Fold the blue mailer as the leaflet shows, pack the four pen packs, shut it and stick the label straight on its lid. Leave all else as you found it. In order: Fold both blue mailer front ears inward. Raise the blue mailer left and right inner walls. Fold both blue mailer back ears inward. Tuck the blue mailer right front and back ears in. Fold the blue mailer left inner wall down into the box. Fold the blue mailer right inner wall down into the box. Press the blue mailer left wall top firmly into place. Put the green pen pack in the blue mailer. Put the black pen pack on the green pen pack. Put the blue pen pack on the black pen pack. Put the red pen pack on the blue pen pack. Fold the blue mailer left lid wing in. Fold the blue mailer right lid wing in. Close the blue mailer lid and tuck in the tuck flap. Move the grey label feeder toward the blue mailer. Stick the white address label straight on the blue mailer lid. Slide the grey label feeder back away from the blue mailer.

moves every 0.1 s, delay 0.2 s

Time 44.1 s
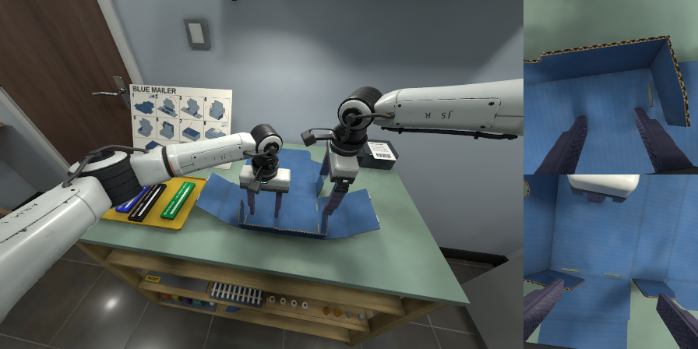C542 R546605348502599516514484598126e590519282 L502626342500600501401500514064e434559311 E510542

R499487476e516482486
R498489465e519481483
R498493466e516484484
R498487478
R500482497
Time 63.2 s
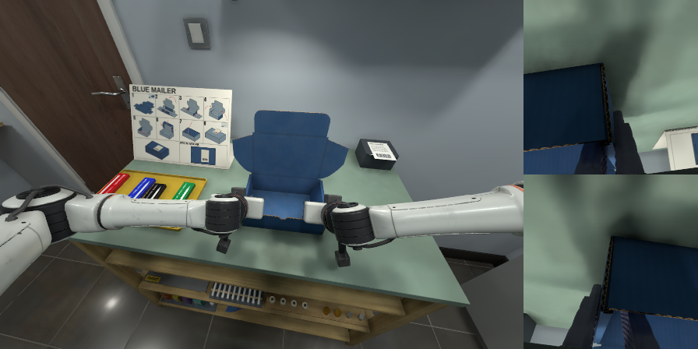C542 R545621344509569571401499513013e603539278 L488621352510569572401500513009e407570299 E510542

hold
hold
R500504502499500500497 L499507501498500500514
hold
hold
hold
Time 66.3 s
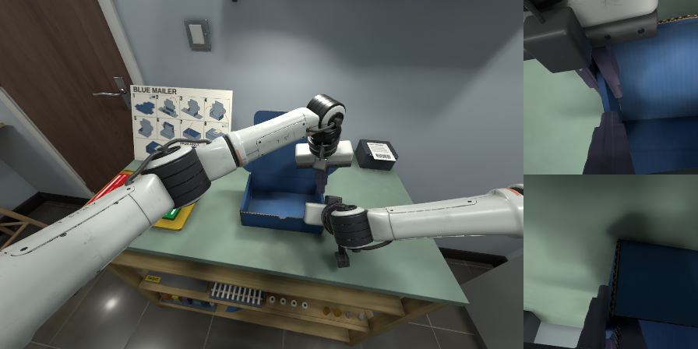C542 R545622345509569572401500513009e603540279 L546608350521597513403519517000e466555308 E510542

hold
hold
hold
hold
L499511503
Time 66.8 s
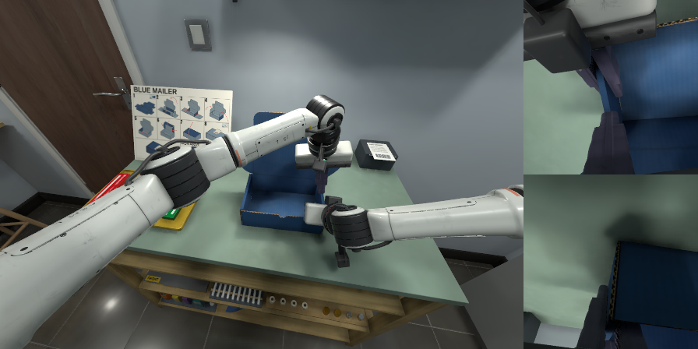C542 R546622346509569572401500513009e603540279 L546608350521597513403519517000e466555308 E510542

L499493503
L500489502e503495500
L500491501
hold
hold
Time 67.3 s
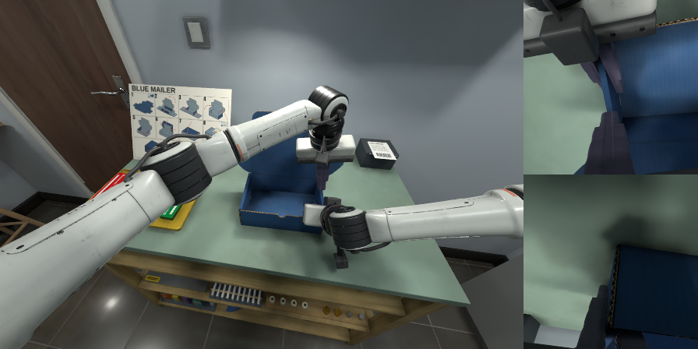C542 R545623344509570571401500513009e602540278 L545605350519597512403517516000e467553307 E510542

hold
hold
L500502502
hold
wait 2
R501504504 L500503504
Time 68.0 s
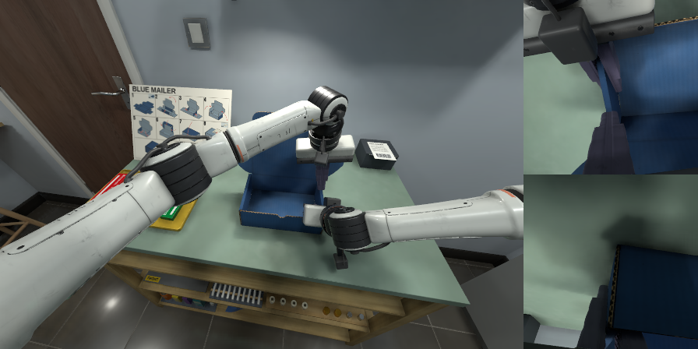C542 R545623344509570571401500513009e602540278 L545605350519597513403517516000e466553307 E510542

R500501507500500500514 L496504505500499500500
R500500507 L481494494499494500500
R500499503 L465482481497489500500
R498478489 L459480479493476499500
R497451475 L460486484489461498500
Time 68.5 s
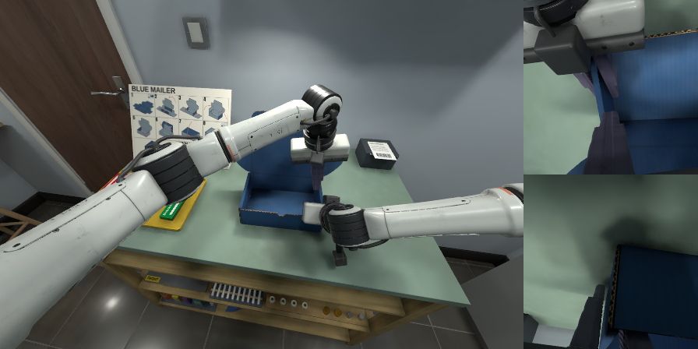C542 R544623346509570571401500513023e601540278 L537602347519597513402518507000e457554309 E510542

R495442476 L461492490487453498500
R492448483499502500513 L460496495486451498500e470500503
R501464490493515508500e498476496 L459499499486451498500e465491503
R512480494487531519500 L458500502486451499500e463494500
R518487495484540525500 L458501503486452498500e465502497
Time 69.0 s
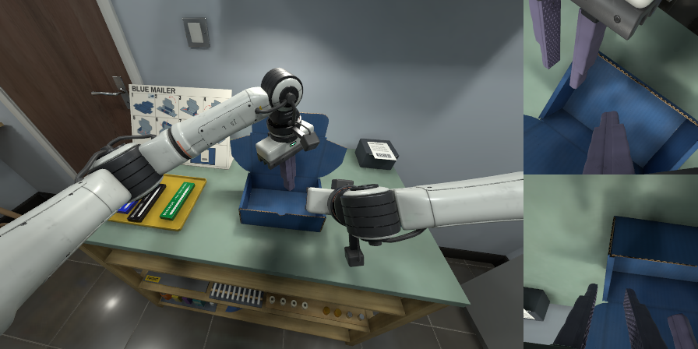C542 R542598335512573567403495522036e604525274 L515597342516599505433514427000e439555311 E510542

R519489494482541526500 L456502503488453498540e460500495
R519489494482541526500 L448502504492456499540e453499491
R518489493483541526500 L440502505497460500540e447501485
R518489493483541525500 L437504506499461500540e446504479
R518489494483541526500 L436505508499462500540e452504477
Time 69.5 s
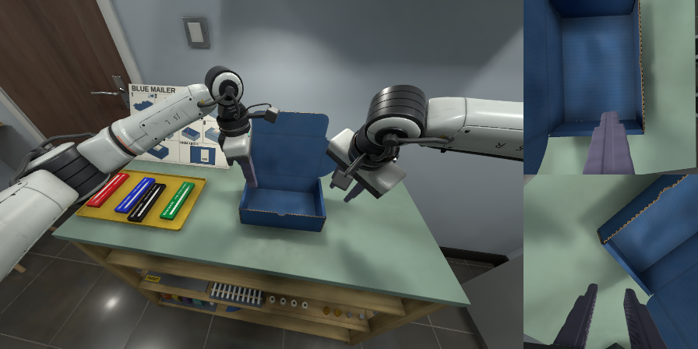C542 R554590332505597525466478591036e610525270 L483598345517598504520500402017e414555307 E510542

R518488496483541526500 L436506510500462501532
R517487498483541525500 L437507511500462501500
R512484502482541520500 L438510510499462500500
R506482506479542515500 L438513511499462500500
R500481509476542509500e485491515 L441522510500463501500
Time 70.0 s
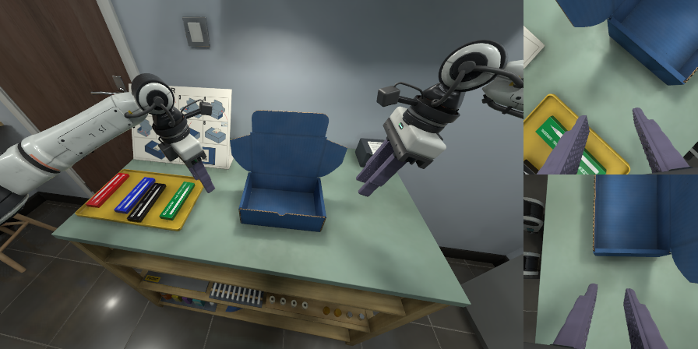C542 R562583331472596503540509591036e616530264 L451601350512598513577499436060e389556293 E510542

R497482512473542504500e476488521 L447531509500464501500
R495483513471542502500e470490525 L466524506500475501500
R495484513471542502500 L487510502
R496482513472543502500 L499501500
R496482513471543502500
